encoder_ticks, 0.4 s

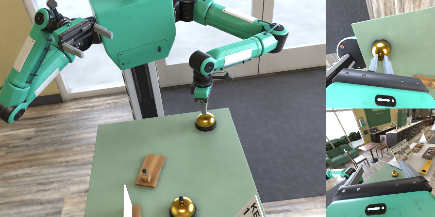R joints 62 53 -13 140 -113 76 38, 481 -222 454, 82 54 -17, 55 -84 -3, 110. L joints 74 38 -76 117 -100 99 131, 493 113 82, 0 0 -100, 81 -58 0, 17. Torso joints 580. Camera 1374 -256 878, -76 18 -63, 32 94 -12
2750,2652,1904,3643,767,2913,2482,110,2885,2476,1187,3376,912,3173,3538,17,580

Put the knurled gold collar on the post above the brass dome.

2750,2652,1903,3643,767,2914,2482,110,2875,2477,1180,3375,899,3164,3536,8,580
